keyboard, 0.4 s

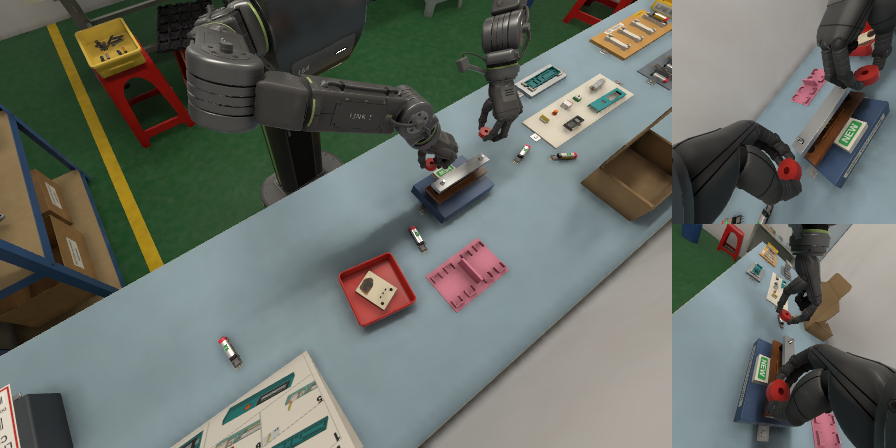R 209 560 442, 0 100 -1, 98 1 18, 22, tips 13 23 104, 20 57 105, 5 57 105, -8 34 49, -18 33 44. L 350 554 528, 0 100 0, -32 0 95, 21, tips 12 -20 104, 20 -52 106, 5 -54 105, -8 -34 50, -18 -33 45. Base. Camera 675, -1 89 46, 100 1 0

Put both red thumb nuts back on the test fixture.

R> d17 f6 s23 q4 x15 ring 0 0 -1 little 0 1 -1 L> a6 f10 s31 q1 x14 ring 0 0 -1 little 0 -1 -1
